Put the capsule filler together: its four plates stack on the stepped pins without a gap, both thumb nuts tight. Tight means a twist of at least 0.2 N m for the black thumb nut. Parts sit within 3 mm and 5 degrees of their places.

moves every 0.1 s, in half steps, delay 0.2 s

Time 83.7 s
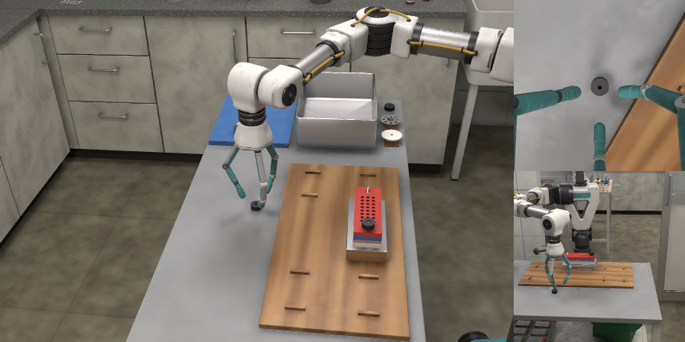C534 R491710542500600500597500476053t500467699i528517699m472517699e565633597

hold
R502498498
hold
R502500498t500502500i498499500m502498500
R502516498t500504500i496498500m504497500
R502534498t500504500i496498500
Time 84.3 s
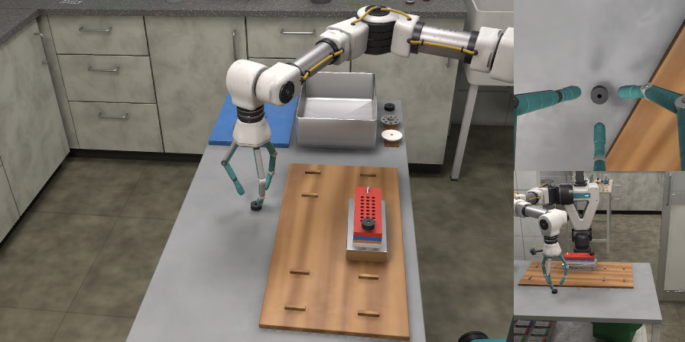C534 R490710544500600500597500476053t500467699i528517699m472517699e566633598

R502546498t500504500i496498500m504498500
R502544498t500504500i496498500m504498500
R502532498t500504500i497498500m504498500
R504520497t500504500i497498500m504498500
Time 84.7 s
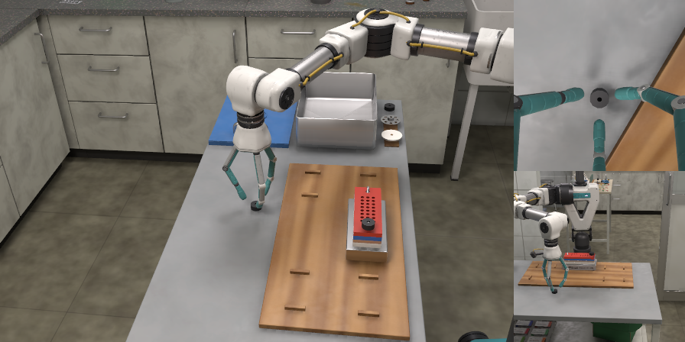C534 R490714544500600500597500476043t500472699i524514699m476514699e566635597

Rt500504500i497498500m504498500
Rt500504500i497498500m504498500
Rt500504500i497498500m504498500
R502498500t500504500i497498500m504498500
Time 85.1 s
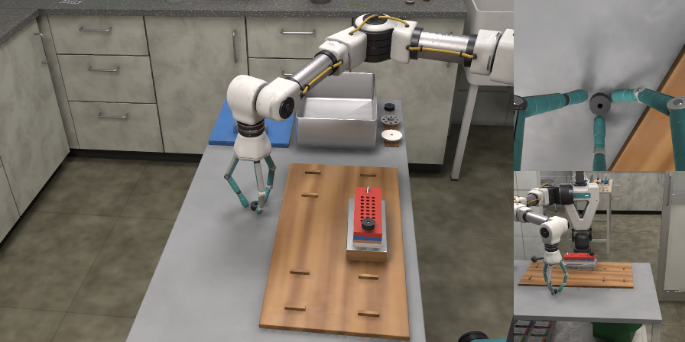C534 R490719544500600500597500476032t500478699i520512699m482511699e565638597

Rt500504500i497498500m504498500
Rt500504500i496498500m499500500
Rt500503499i495497498m505497498
Rt500507497i490494496m512493495
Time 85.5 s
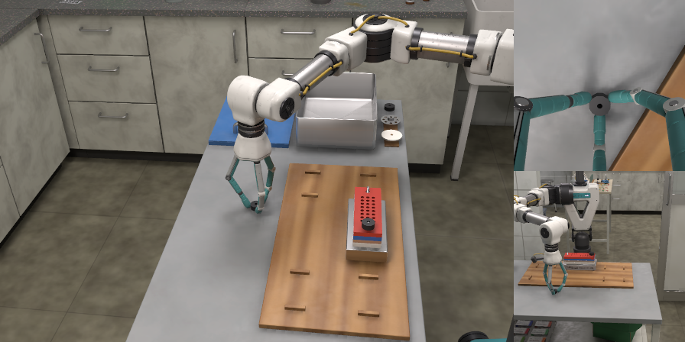C534 R490719544500600500597500476024t500482699i517510699m485509700e565638597

R502496498
R504484497
R504468497500498500500t500507498m510494497
R504442497500490500500i490495497e499472496
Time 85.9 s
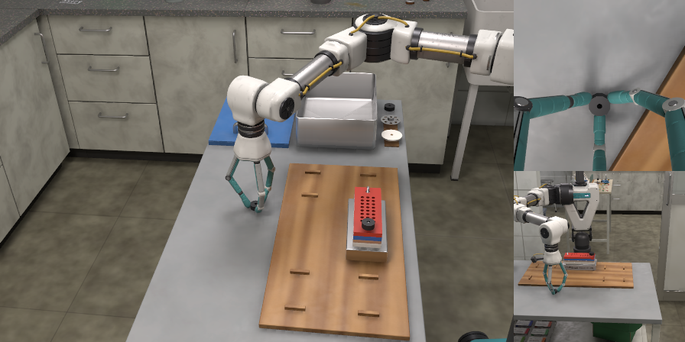C534 R490719544500600500597500476021t500483699i516509699m486508699e565638597

R502418498500478500500
R502396498500458500500t500508498m511493496
R504386497500444500500i489494497
R513390496502440500500i489494496m512493496
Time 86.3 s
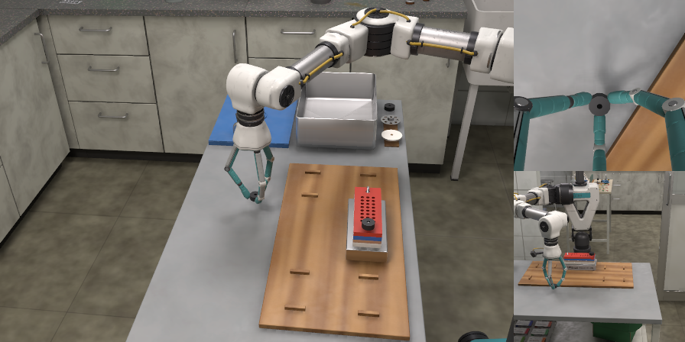C534 R490710544500600500599500483021t500483699i516509699m486508699e566634598

R525404492502444500500e509458505
R539432489502454498500e512468512
R547456488500464498500t500509497i488493496m512492495
R539478489m513492495
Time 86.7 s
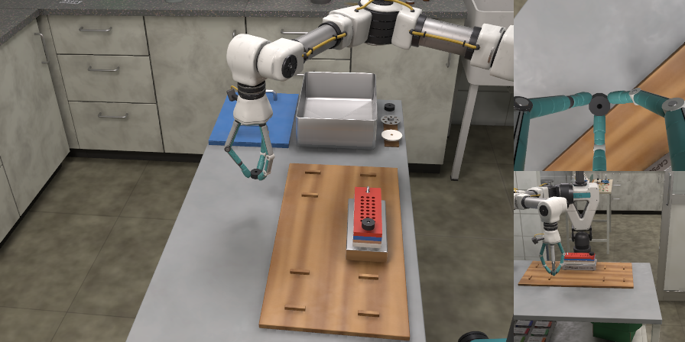C534 R492694544499600501599501514021t500483699i515509699m486508699e567627598

hold
R511496496500496500500
Rt500510497i487493495m514492495
Rm514491495
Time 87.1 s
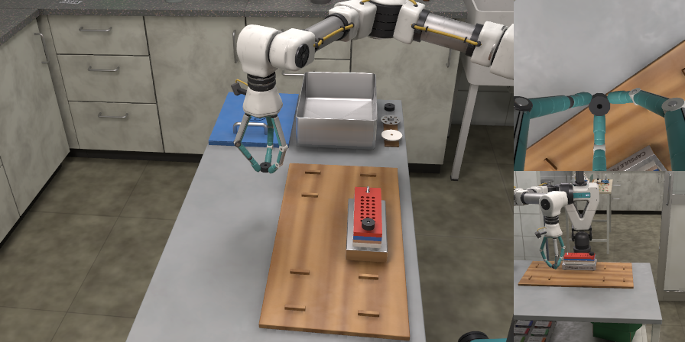C534 R497690542500600500597500526021t500483698i515509699m486508699e568624600

Ri486492495
R508496497500498500500m515491494
R533496490500492500500
R564496483500482500500
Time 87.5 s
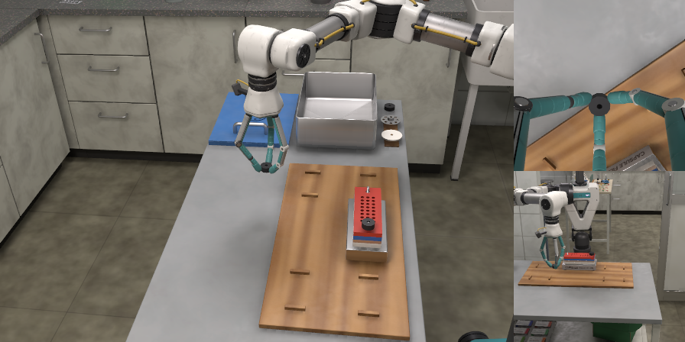C534 R497690542500600500596500527021t500483698i515509699m486508699e569624601

R601496474500466500500e526500546
R629498469500454500500e534496555
R646498464500444500500
R652498463500436498500
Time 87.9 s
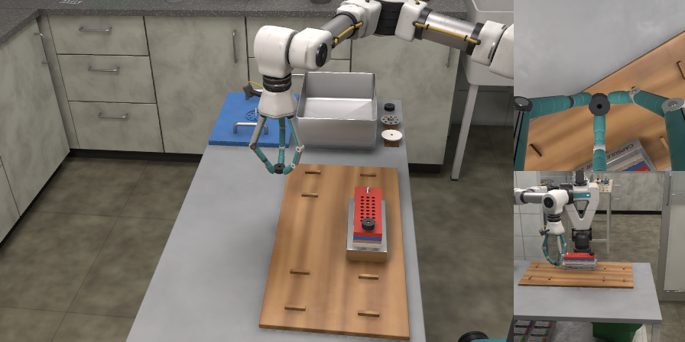C534 R507690540500600500593500538021t500483698i515509699m486508699e571624605

R654496463500434498500
R652496463500434498500e527502538
R644498466500442498500e523494528
R631500469500450498500
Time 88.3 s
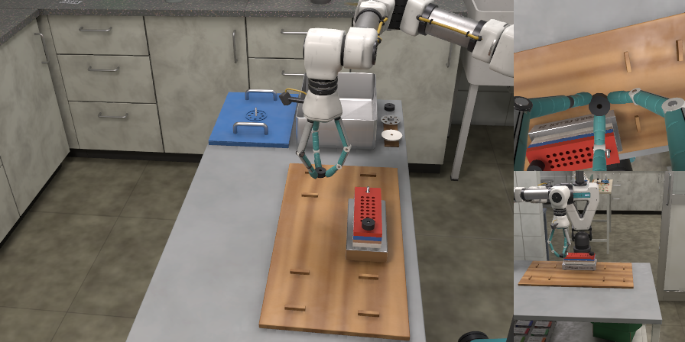C534 R531690534499600500575501566021t500483698i515509699m486508699e576624613

R603508476502464498500
R574514481502474498500
R543512488
hold
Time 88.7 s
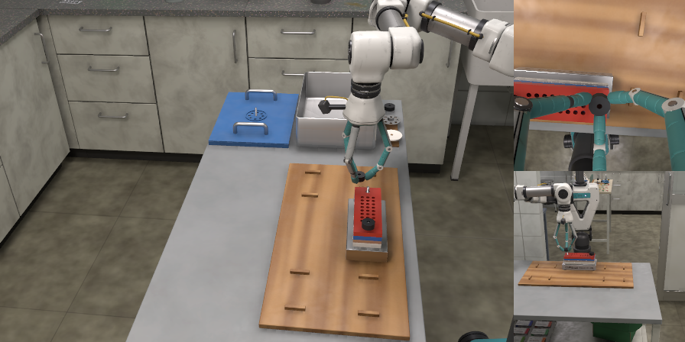C534 R550691530499600500555500583021t500483698i515509699m486508699e579623616

R510502496500498498500
R504500497
hold
hold
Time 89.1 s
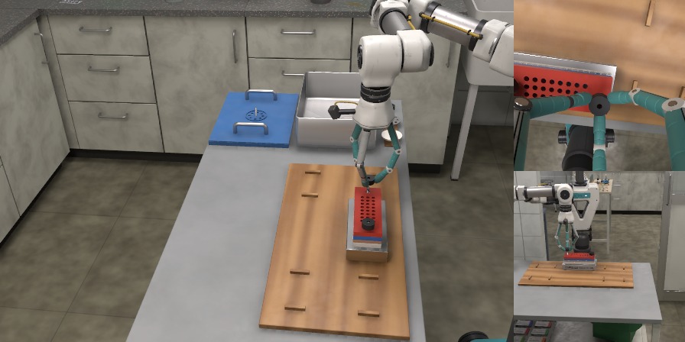C534 R554692529500600501551500586021t500483698i515509699m486508699e579624616

hold
R502500498
R502504498500498500500
R502508498
R502512498
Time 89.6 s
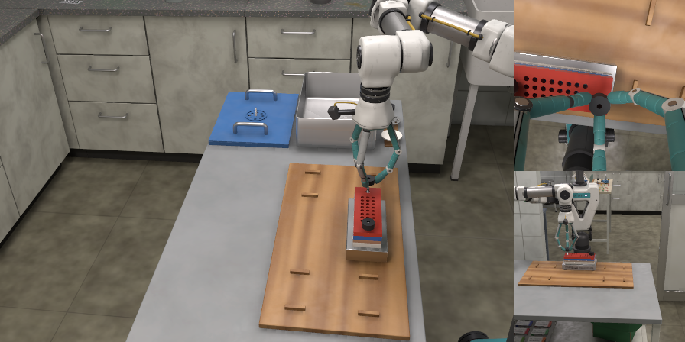C534 R554693529500600500551500586021t500483698i515509699m486508699e579624616

R502512498
R502514498500498500500
R502512500
R504512499
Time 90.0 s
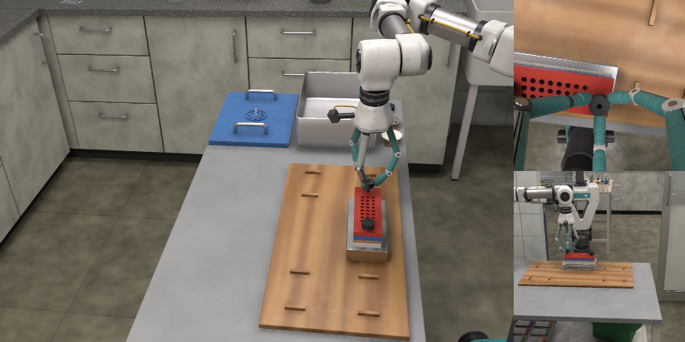C534 R554695529500600500551500586021t500483698i515509699m486508699e579625616

hold
R504504497
hold
hold
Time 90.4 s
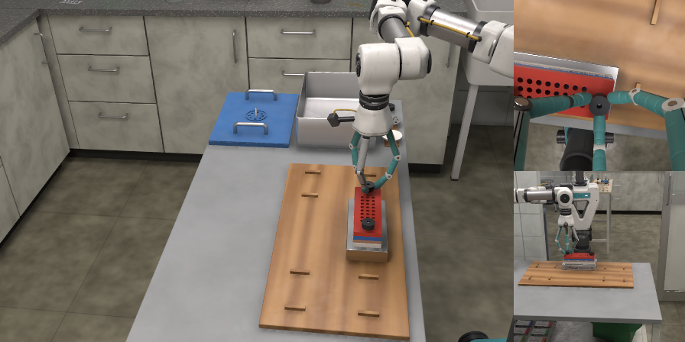C534 R554697529500600500550500587021t500483699i515509699m486508699e579626616

hold
R502500498500548500500i485491494m515490494
R502500498500598502500t500511497e507488507
R502498498500640502500i484491494m515489494
R502498498500656502500t500512496i484492494
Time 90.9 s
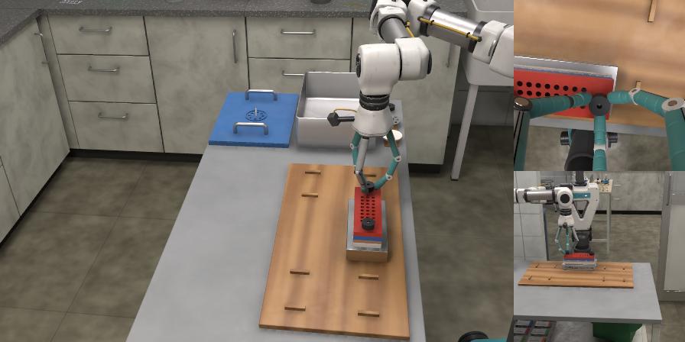C534 R554697529500600500559500580021t500483699i515509699m487508699e579626616

R502500498500662500500e507484505
R502500498500664500500
R502498498500664500500
R502498498500664500500e506482499
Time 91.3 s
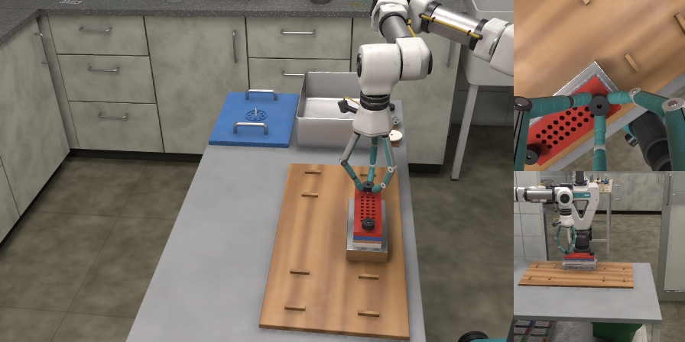C534 R554697529500600500599500510020t500483698i515509699m487508699e579624617

R502500498500666500500
R502500498500666500500
R502500498500666500500e506482501
R502498498500664500500
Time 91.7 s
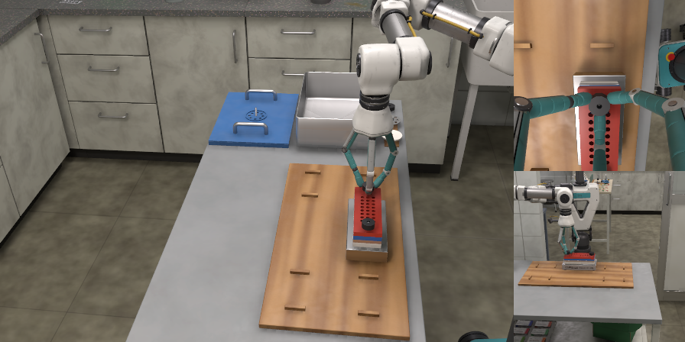C534 R554697529500600500570500429020t500483698i515509699m487508699e580621616

R502498498502664500500
R502498498502664500500e506478499
R502500498500666500500m514488494
R504500497500666500500
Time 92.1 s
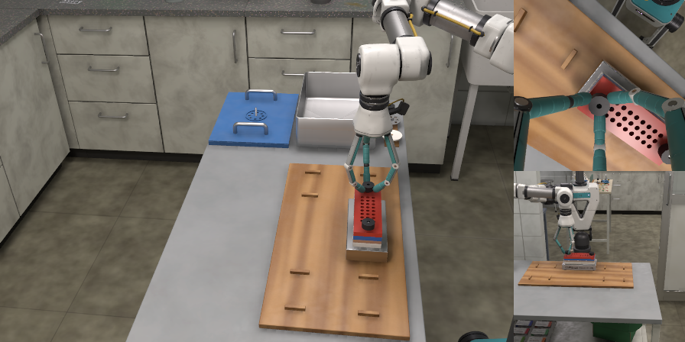C534 R554697529500600500488500401020t500483698i515509698m487508699e580618616

R504500499500666500500e509482503
R504498499500664500500
R504498497500664500500e511476502
R504500497500664500500
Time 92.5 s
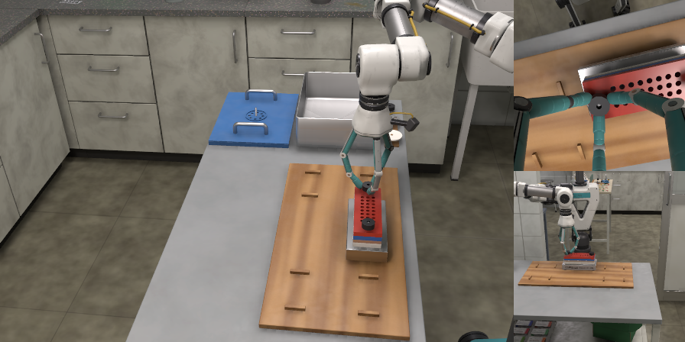C534 R554697529500600500415500447020t500483698i515509698m486508699e581614615

R502500498500666500500
R502500498500666500500i486490495m516489494e508480499
R504498497500666502500
R504498497500656502500e510474496
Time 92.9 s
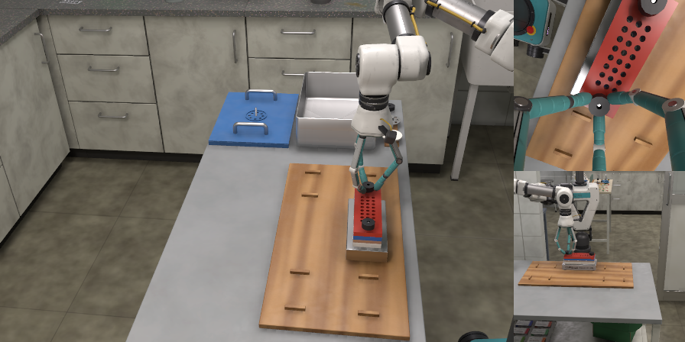C534 R554697529500600500406500533020t500483698i515509698m486508699e582611615

R504498497500616500500
hold
R501500496
hold
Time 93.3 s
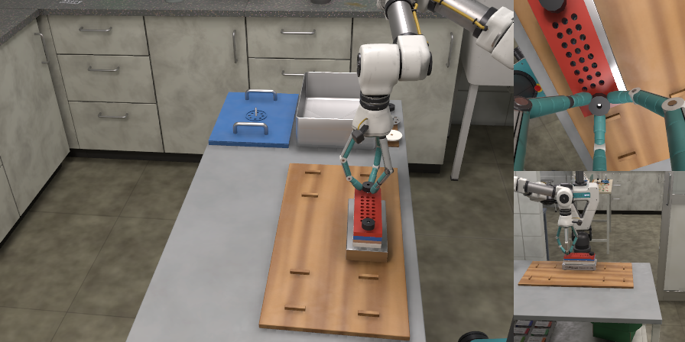C534 R554697529500600500456500590020t500483698i515509699m487508699e583607614

Ri484491494m514487494
hold
Rt500508498i488493496m511490496
R502498498t500503499i496497499m504497499
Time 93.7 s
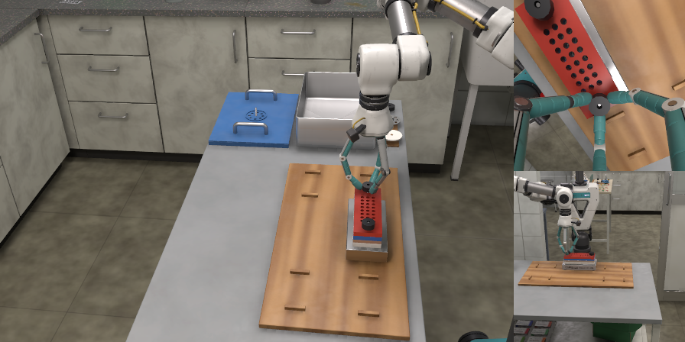C534 R554697529500600500463500593020t500483698i515509699m486508699e583606614

R502496498502492500500t500499500i501500500m500501500
R502498498500450500500t500499500i501500500m499501500
R502498498500402500500t500498500i502501500m499501500
R502498498500364500500t500498500i502501500m499501500e498524513
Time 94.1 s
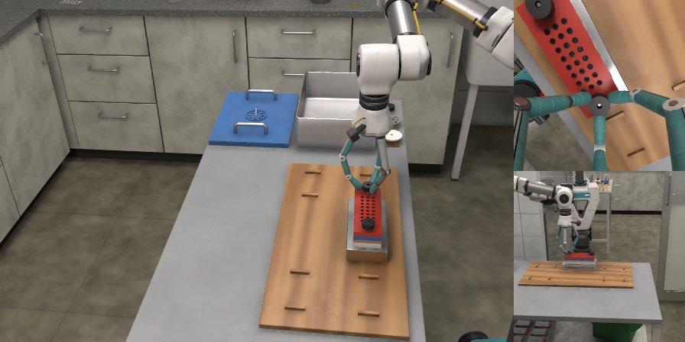C534 R554697529500600500460500592024t500482698i517510699m485509699e583606614

R502498498500346500500
R502496498500338500500m499501499
R502496498500336500500e498526513
R502496498500336500500
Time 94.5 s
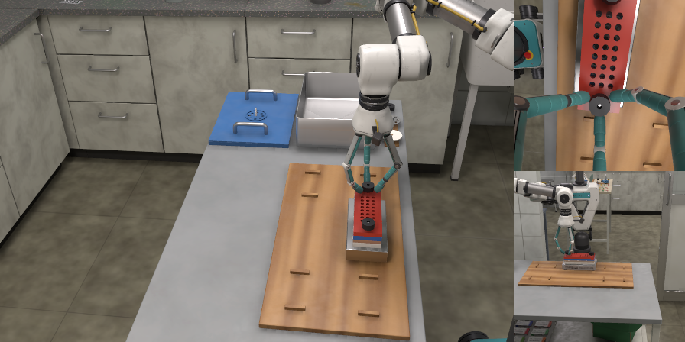C534 R554697529500600500410500545028t500480699i519511699m484510699e582609614

R502498498500336500500t500499500m498501500e497524509
R502498498500336500500t500498501i501500500m498501501
R502498498500336500500e500522510
R502498500500336500500m499500501
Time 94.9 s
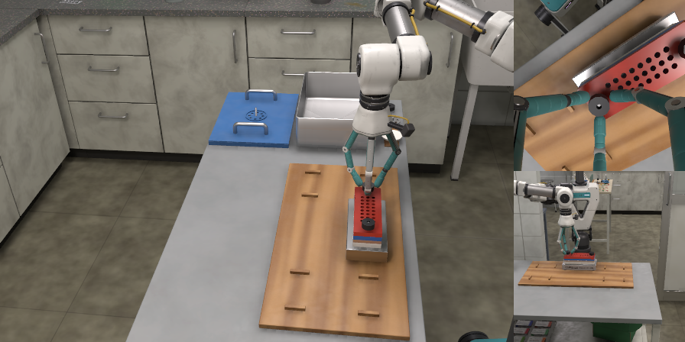C534 R554697529500600500409500458030t500479699i519511699m482511699e581613615

R502498498500334500500t500499500
R502498498500334500500i500501500e497524507
R502498498500334500500
R502498498500336500500
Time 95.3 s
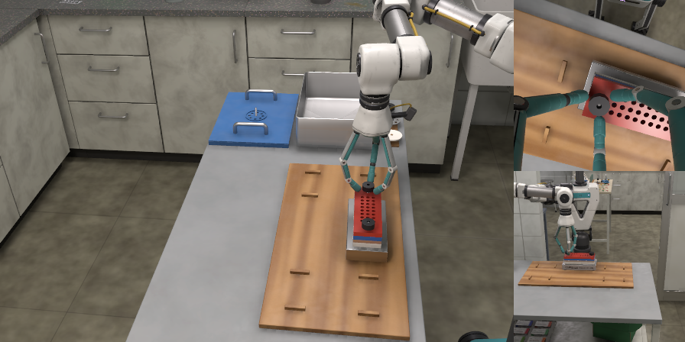C534 R554697529500600500476500403032t500477699i520511699m480512700e581616616

R504498497500336500500e498518502
R502498498500336500500
R502498498500336500500
R502498498500334500500e499520506
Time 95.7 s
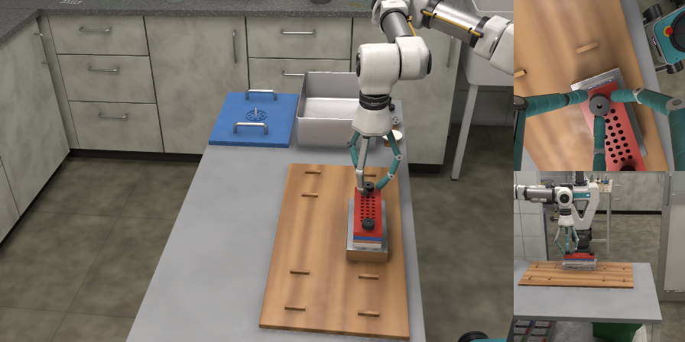C534 R554697529500600500561500421033t500477699i519512699m480511700e580620616

R502498500500334500500
R504498497500334500500
R504498497500336500500e498520502
R504498497500336500500
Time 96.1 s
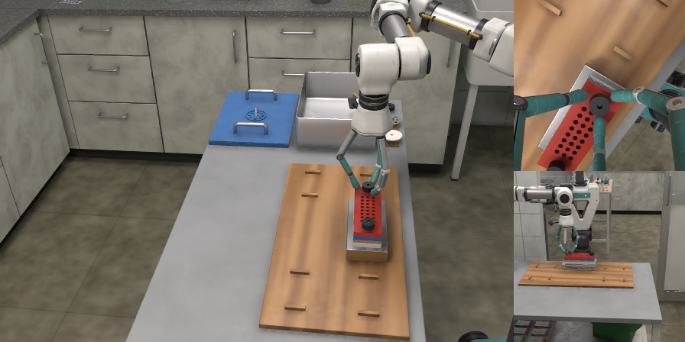C534 R554697529500600500600500498033t500477699i519512699m480511700e579623616

R502498498500344500500
R502498498500384500500
hold
Re505498507
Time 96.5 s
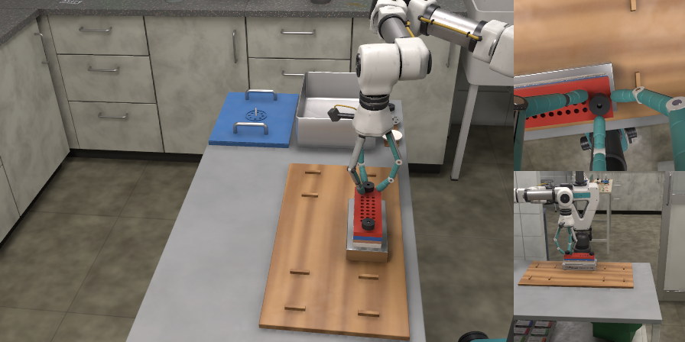C534 R554697529500600500566500575033t500477699i519512699m480511700e579626616

hold
hold
hold
Rt500503500i499499500m503498500
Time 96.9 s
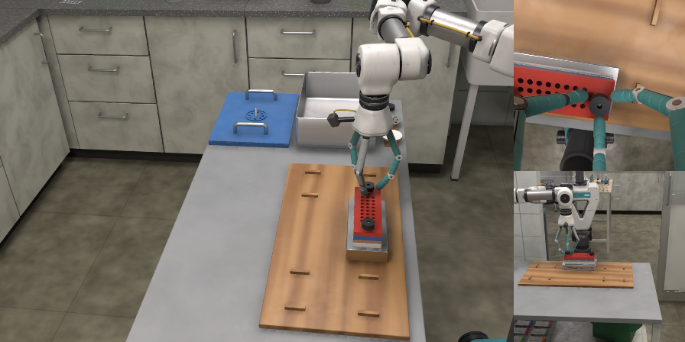C534 R554697529500600500550500587033t500477699i519512699m480511700e579626616

R502498498500508500500t500508500i494496500m508495500
R502498498500550500500t500512500i491494500m511493499
R502498498500598500500t500510500i490494500m501499499
R502498500500636502500t500503498i496498498m506496497e508490509
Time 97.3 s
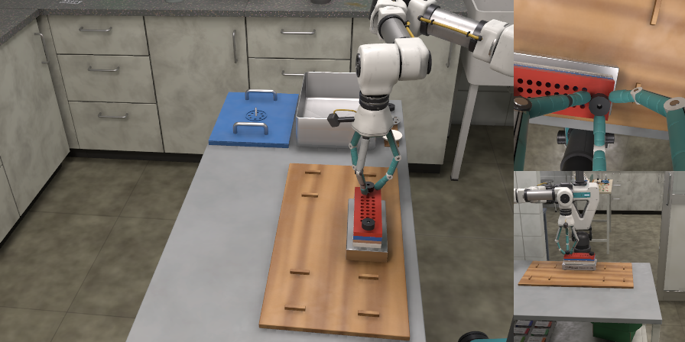C534 R554697529500600500552500585023t500482700i516509699m485509700e579626616

R502500500500654502500t500507496i490495495m513491494
R504500499500660500500t500508496i489494495m515490495e509480505
R502498498500664500500t500510496i487493495m514490494
R502496498500664500500t500512496i486493495m515489494
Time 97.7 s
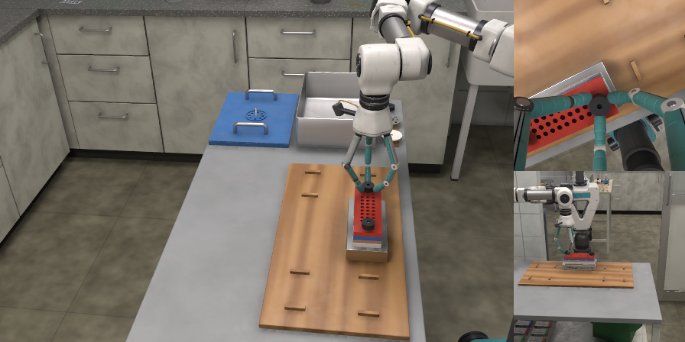C534 R554697529500600500595500532021t500483699i515509699m486509699e579625617

R502498498500664500500t500513496i484492494m517488493e506482501
R502496498500664500500
R502496498502666500500
R502498498502666500500m516487493
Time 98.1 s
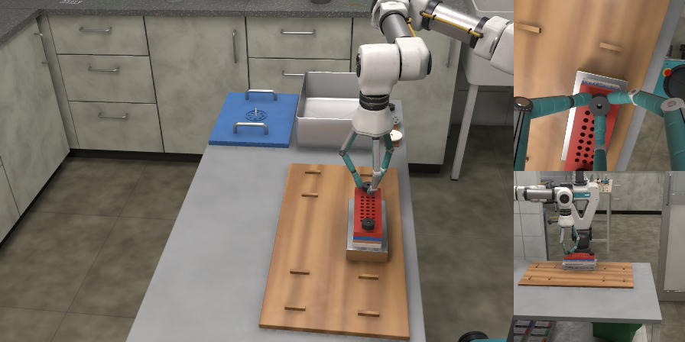C534 R554697529500600500584500446020t500484699i515509699m486509699e580622617

R502498498500666500500
R504496497500664500500e508478501
R504496499500664500500
R504498497500664500500e510470500
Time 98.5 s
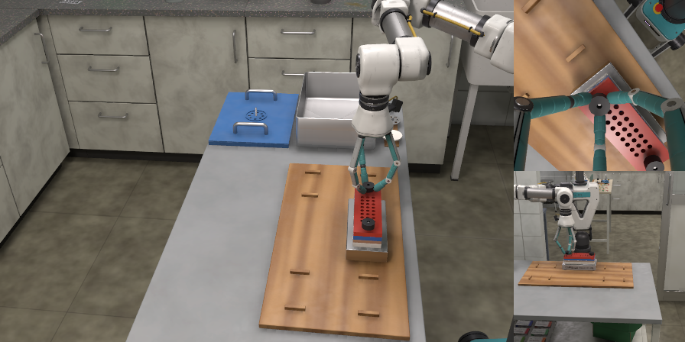C534 R554697529500600500510500401020t500483699i515509699m486509699e580619616

R504498497500666500500
R504496497500666500500
R502498498500666500500
R502498498500664500500e508478499
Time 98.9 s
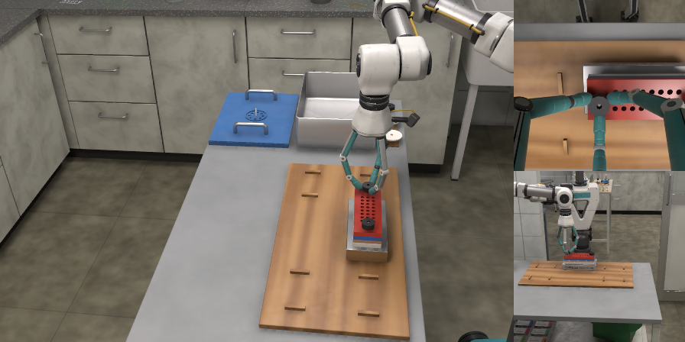C534 R554697529500600500429500430020t500484699i514509699m486509699e581615616

R502498498500664500500
R504496497500666500500
R502498498500666500500e508478497
R502498498500666500500
